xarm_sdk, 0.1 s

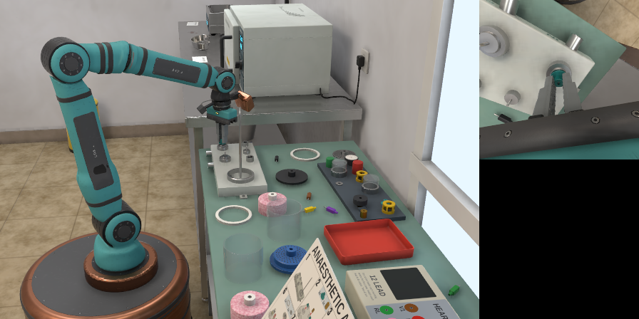R 397 273 75, 0 0 -100, -81 58 0, 12. Base. Camera 685 -1605 849, -11 90 -41, 99 11 -1
arm.set_servo_cartesian([396.9, 272.7, 74.5, -179.9, -0.1, -125.5])
arm.set_gripper_position(94)
base.move(0.0, 0.0, 0.0)

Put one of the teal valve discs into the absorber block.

arm.set_servo_cartesian([396.8, 272.6, 68.4, -179.9, -0.1, -125.5])
arm.set_gripper_position(79)
base.move(0.1, 0.0, 0.0)
